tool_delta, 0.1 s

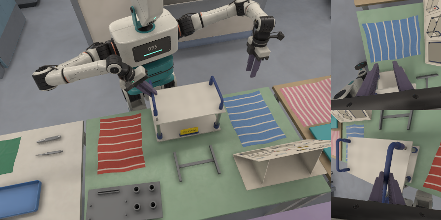R -104 843 703, 52 85 9, -84 53 -15, 13. L 386 832 814, 1 100 -6, 19 -7 -98, 38. Base. Camera 1142, -4 81 58, 100 5 0

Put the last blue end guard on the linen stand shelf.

R498508515500499499487 L500500500 B500500500
